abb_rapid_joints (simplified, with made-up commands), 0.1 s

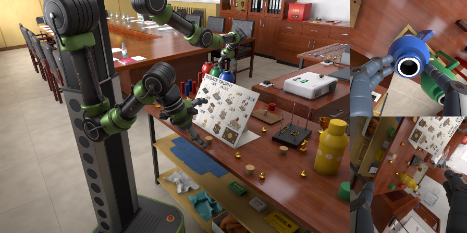R joints 5 -1 136 12 -112 -90, 459 -124 357, 25 76 -60, -28 65 70, 126, tips 0 -75 146, 12 74 147, -12 74 147. L joints 67 51 38 -38 -102 -73, 269 829 227, 0 0 -100, -100 4 0, 59, tips 0 38 146, 12 -37 147, -12 -37 147. Torso joints 724. Base. Camera 729 -830 776, -41 79 -46, 90 44 -5
T_ROB_R: MoveAbsJ [5.4,-1.4,135.5,12.3,-112.0,-89.9], v10, fine, tool0;
T_ROB_R: g_MoveTo 126.1;
T_ROB_R: Set_thumb [0.0,-74.9,145.6];
T_ROB_R: Set_index [11.5,73.7,146.7];
T_ROB_R: Set_middle [-11.5,73.7,146.7];
T_ROB_L: MoveAbsJ [66.9,50.9,37.6,-37.7,-101.9,-72.7], v10, fine, tool0;
T_ROB_L: g_MoveTo 58.6;
T_ROB_L: Set_thumb [0.0,38.5,145.8];
T_ROB_L: Set_index [11.5,-37.2,146.8];
T_ROB_L: Set_middle [-11.5,-37.2,146.6];
Set_torso [723.5];
Set_base [0.0,0.0,0.0];

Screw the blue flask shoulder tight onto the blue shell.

T_ROB_L: MoveAbsJ [66.9,51.3,36.8,-37.6,-101.9,-72.1], v40, fine, tool0;
T_ROB_L: g_MoveTo 52.6;
T_ROB_L: Set_thumb [0.0,33.5,145.8];
T_ROB_L: Set_index [11.5,-32.2,146.8];
T_ROB_L: Set_middle [-11.5,-32.2,146.6];
Set_base [-0.1,0.1,0.0];
